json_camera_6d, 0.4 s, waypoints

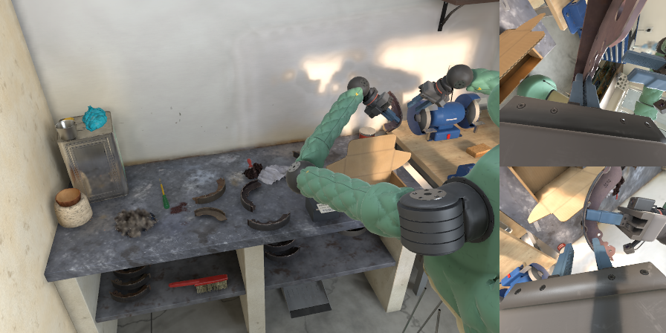R 665 -242 1633, -46 40 79, -88 -33 -35, 35. L 600 -190 1667, 77 62 13, 46 -41 -79, 3. Base. Camera 1209, -4 -82 -57
{"right": {"position": [0.665, -0.242, 1.633], "rotation": [-0.125, 0.852, -0.508, -0.877, -0.335, -0.346], "gripper": 0.035}, "left": {"position": [0.600, -0.190, 1.667], "rotation": [0.438, -0.669, 0.601, 0.462, -0.406, -0.788], "gripper": 0.003}, "base": [0.000, 0.000, 0.000]}

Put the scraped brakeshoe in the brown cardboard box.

{"right": {"position": [0.635, -0.218, 1.678], "rotation": [-0.104, 0.860, -0.500, -0.880, -0.314, -0.356], "gripper": 0.035}, "left": {"position": [0.600, -0.191, 1.666], "rotation": [0.438, -0.670, 0.599, 0.461, -0.405, -0.790], "gripper": 0.000}, "base": [0.000, 0.000, 0.000]}
